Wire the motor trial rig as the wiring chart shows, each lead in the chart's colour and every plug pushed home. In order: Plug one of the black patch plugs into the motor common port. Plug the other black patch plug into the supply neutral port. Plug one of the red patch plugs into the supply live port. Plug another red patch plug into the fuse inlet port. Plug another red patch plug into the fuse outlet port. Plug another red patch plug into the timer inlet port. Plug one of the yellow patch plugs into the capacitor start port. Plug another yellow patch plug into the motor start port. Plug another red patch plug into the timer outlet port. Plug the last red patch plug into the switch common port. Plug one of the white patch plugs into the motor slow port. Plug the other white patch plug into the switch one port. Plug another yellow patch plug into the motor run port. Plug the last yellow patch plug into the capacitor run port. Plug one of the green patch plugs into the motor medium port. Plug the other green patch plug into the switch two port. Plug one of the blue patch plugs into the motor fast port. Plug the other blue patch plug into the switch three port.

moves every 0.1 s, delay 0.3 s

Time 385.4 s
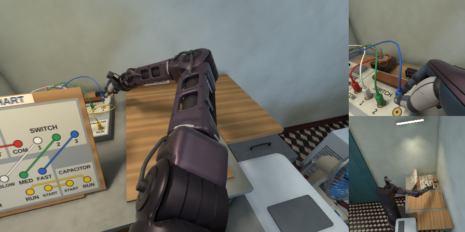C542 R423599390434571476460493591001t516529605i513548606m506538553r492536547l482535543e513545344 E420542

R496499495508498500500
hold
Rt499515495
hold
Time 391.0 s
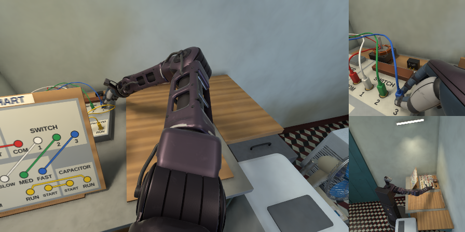C542 R421606388436572473463502593004t515527605i514549605m506538553r492536547l482535543e509546345 E420542

R522472509t498497499i499505500m500499506r500498506l501498505
R524465505499497499500t498493500i499508501m499500505r500499504l500500503
R523459500498494497500t499494500i500506500m499500505l500500503
R522457497496492496500t499490500i500510500m500500504r500500502l500500501
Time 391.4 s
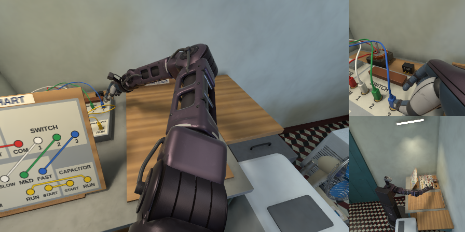C542 R428598391436572473463502593012t514522604i513556605m506537556r492535550l482534546e515543343 E420542

R521458497496491495500t500496500i500504500m500500502l500500501
R519462497496490495500t500491500i500509500r500500502l500500501
R517466497495489495500t500496500i500504500m500500501
R514472498495489495500t500490500i500510500r500500501l501499501
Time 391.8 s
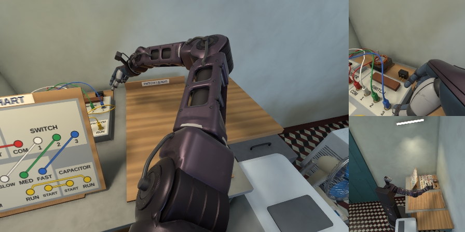C542 R437582391442573464455508589025t513513604i513566605m505537562r492534554l482533548e522537340 E420542

R510478498496489495500t500496500i500504500
R507484498496491495500t500492500i500508500
R504489498497492496500
R502495499
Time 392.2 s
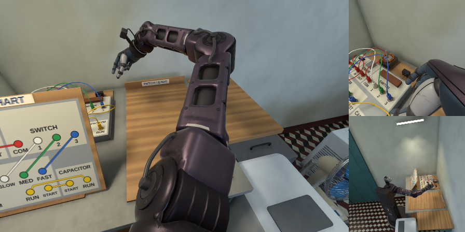C542 R444570390454574452443516580037t513505604i513574606m505537562r492534555l482533550e521537341 E420542

R501499499499498499500
Rt500499500
hold
hold
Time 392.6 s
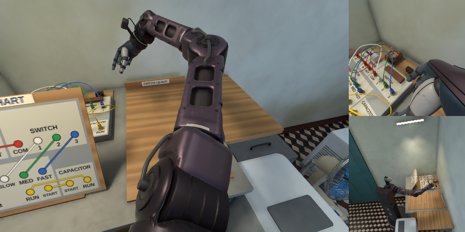C542 R445567389460574446438521575045t513500604i513579606m505537563r492534555l482533550e518538342 E420542

hold
hold
hold
hold
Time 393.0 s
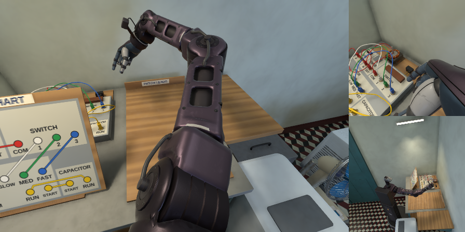C542 R445567389460574446438521575045t513500604i513579606m505537563r492534555l482533550e518538342 E420542

hold
hold
hold
hold
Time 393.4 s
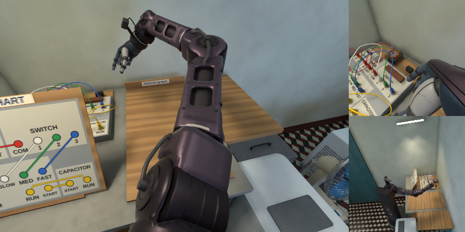C542 R445567389460574446438521575045t513500604i513579606m505537563r492534555l482533550e517538342 E420542

done
